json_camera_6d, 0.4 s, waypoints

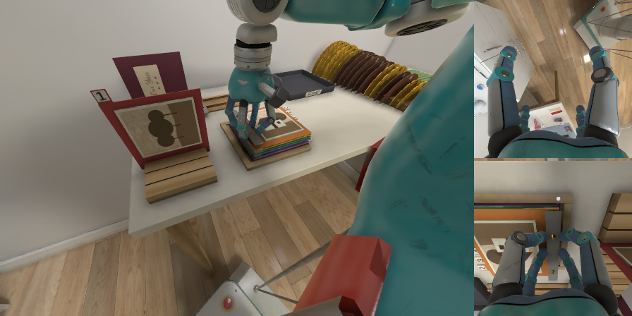R 26 -65 356, 1 71 71, -93 -26 27, 29, tips 0 -20 123, 21 0 123, 0 22 123, -21 0 123. L -519 90 -227, 0 70 71, 71 -50 50, 126, tips 0 73 123, 73 0 123, 0 -73 123, -73 0 123. Base. Head -45 46. Camera 246, 0 -70 -72
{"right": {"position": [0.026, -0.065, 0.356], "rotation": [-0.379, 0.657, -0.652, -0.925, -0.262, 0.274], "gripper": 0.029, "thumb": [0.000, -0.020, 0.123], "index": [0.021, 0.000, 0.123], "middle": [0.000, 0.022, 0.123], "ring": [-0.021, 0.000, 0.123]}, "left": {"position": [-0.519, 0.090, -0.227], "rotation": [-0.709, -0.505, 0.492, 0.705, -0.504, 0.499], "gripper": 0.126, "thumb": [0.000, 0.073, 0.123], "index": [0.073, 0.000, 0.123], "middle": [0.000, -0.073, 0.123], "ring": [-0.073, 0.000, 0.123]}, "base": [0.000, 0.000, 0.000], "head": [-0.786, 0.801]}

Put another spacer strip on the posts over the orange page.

{"right": {"position": [0.027, -0.062, 0.359], "rotation": [-0.379, 0.657, -0.652, -0.925, -0.263, 0.274], "gripper": 0.014, "thumb": [0.000, -0.016, 0.121], "index": [0.016, -0.001, 0.121], "middle": [0.000, 0.017, 0.121], "ring": [-0.016, -0.001, 0.121]}, "left": {"position": [-0.519, 0.090, -0.226], "rotation": [-0.709, -0.505, 0.492, 0.705, -0.504, 0.499], "gripper": 0.126, "thumb": [0.000, 0.073, 0.123], "index": [0.073, 0.000, 0.123], "middle": [0.000, -0.073, 0.123], "ring": [-0.073, 0.000, 0.123]}, "base": [0.000, 0.000, 0.000], "head": [-0.784, 0.801]}
